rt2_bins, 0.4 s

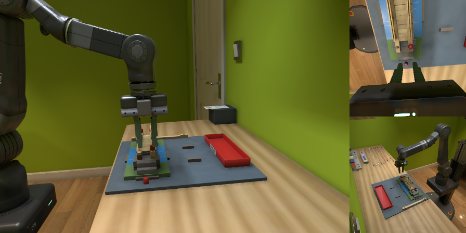R 518 -147 955, 1 0 -100, 100 0 1, 25. Base. Camera 529 -765 1148, 10 97 -21, 99 -11 -4

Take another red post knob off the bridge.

0 137 160 131 128 128 128 197 128 128 128
